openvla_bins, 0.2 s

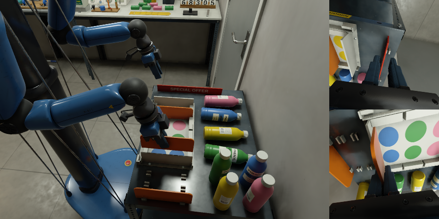R -1 110 666, 36 70 62, 12 -69 71, 8. L -29 -165 947, 36 69 62, 12 -70 71, 22. Base. Camera 1517, -2 -71 -70

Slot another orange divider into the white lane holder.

132 102 155 128 128 128 0 128 128 128 128 128 128 60 128 128 128
